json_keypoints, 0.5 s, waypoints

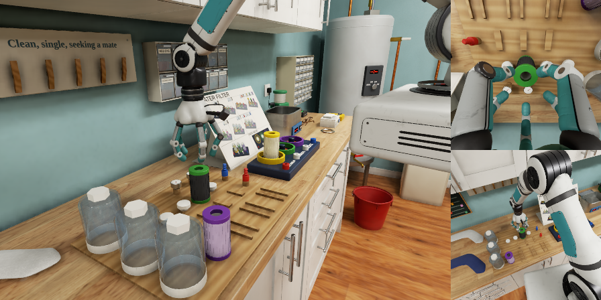R 583 180 157, 0 0 -100, 68 73 0, 70, tips 0 -43 146, 41 -13 146, 25 35 147, -25 35 147, -41 -13 147. Base. Camera 20 645 416, 66 -68 -33, -72 -69 -3
{"arm": {"points": [582.8, 180.2, 276.5, 552.3, 146.9, 156.6, 614.0, 212.8, 156.5], "thumb": [0.0, -43.3, 146.3], "index": [40.5, -13.0, 146.3], "middle": [25.1, 34.9, 146.7], "ring": [-25.3, 35.0, 146.8], "little": [-40.6, -13.0, 146.5]}, "base": [0.0, 0.0, 0.000]}

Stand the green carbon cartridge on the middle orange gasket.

{"arm": {"points": [580.0, 178.2, 223.9, 549.3, 144.7, 103.9, 611.4, 211.0, 103.8], "thumb": [0.0, -43.4, 146.3], "index": [40.4, -12.9, 146.3], "middle": [25.4, 35.1, 146.8], "ring": [-25.4, 35.3, 146.9], "little": [-41.1, -13.7, 146.7]}}
